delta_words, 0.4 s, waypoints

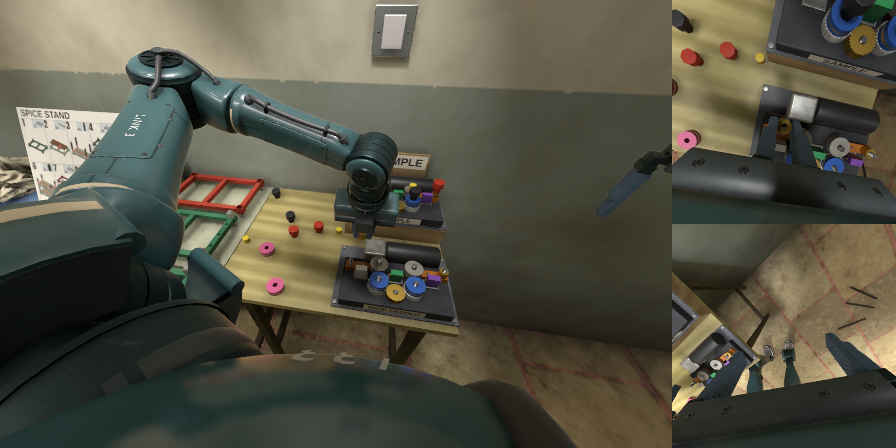R 458 216 226, 0 100 0, 81 0 -58, 110. L 59 355 342, 5 96 27, 99 0 -16, 18. Base. Camera 480, 0 69 72, 100 0 0

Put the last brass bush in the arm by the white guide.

R down 1 L left 24 down 18 near 30 tipaway 0 close 3
